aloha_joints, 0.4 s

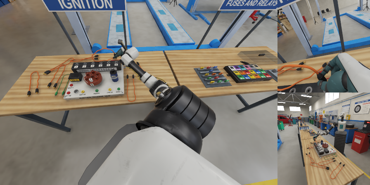R joints 21 38 82 25 -42 78, 620 -498 155, 70 40 -60, 50 -87 1, 3, tips 14 35 125, 15 62 126, 7 45 62, -10 43 56, -22 42 51. Torso joints 351. Base. Head -52 55. Camera 52 -62 640, 32 -45 -83, -79 -61 3
[0.368, 0.658, 1.440, 0.433, -0.733, 1.365, 0.03, 0.014, 0.035, 0.125, 0.015, 0.062, 0.126, 0.007, 0.045, 0.062, -0.010, 0.043, 0.056, -0.022, 0.042, 0.051, 0.351, 0.000, 0.000, 0.000, -0.913, 0.961]

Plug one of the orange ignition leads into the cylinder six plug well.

[0.348, 0.637, 1.399, 0.434, -0.658, 1.367, 0.00, 0.016, 0.050, 0.120, 0.018, 0.047, 0.121, 0.007, 0.045, 0.062, -0.010, 0.042, 0.056, -0.021, 0.041, 0.051, 0.351, 0.000, 0.000, 0.000, -0.912, 0.961]
